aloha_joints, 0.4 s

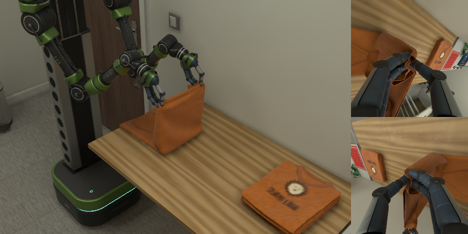R joints -28 22 112 -22 -67 -164, 652 5 1076, 50 5 -87, -86 -10 -50, 0, tips 0 -8 146, 12 6 147, -12 6 147. L joints -2 16 121 -17 -69 -168, 650 251 1077, 48 13 -87, 84 22 50, 0, tips 0 7 146, 12 -6 147, -12 -6 147. Torso joints 615. Base. Camera 1850 -1009 2109, -60 55 -58, 68 73 0
[-0.041, 0.286, 2.120, -0.305, -1.210, -2.928, 0.00, 0.000, 0.007, 0.146, 0.012, -0.006, 0.147, -0.012, -0.006, 0.147, -0.481, 0.383, 1.960, -0.379, -1.167, -2.859, 0.00, 0.000, -0.008, 0.146, 0.012, 0.006, 0.147, -0.012, 0.006, 0.147, 0.615, 0.000, 0.000, 0.000]

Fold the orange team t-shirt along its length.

[-0.052, 0.208, 2.238, -0.312, -1.254, -2.934, 0.00, 0.000, -0.023, 0.127, 0.012, 0.017, 0.134, -0.012, 0.017, 0.135, -0.514, 0.314, 2.074, -0.405, -1.218, -2.854, 0.00, 0.000, 0.023, 0.127, 0.012, -0.018, 0.134, -0.012, -0.018, 0.134, 0.615, 0.028, 0.002, 0.000]
